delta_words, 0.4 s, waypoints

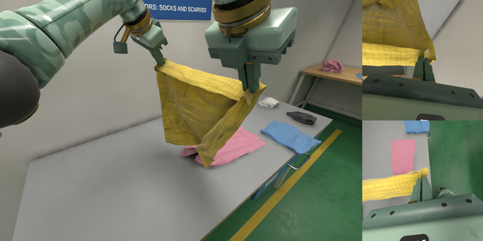R 135 99 278, 42 86 30, 66 -6 -75, 2. L -68 101 515, 27 79 55, -69 -24 68, 2. Base. Head -8 33. Camera 645, 0 55 84, 100 0 0

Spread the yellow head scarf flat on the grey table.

R left 10 down 7 near 8 tipnear 1 close 2 L left 9 down 8 near 6 tipaway 0 close 2 B500500500
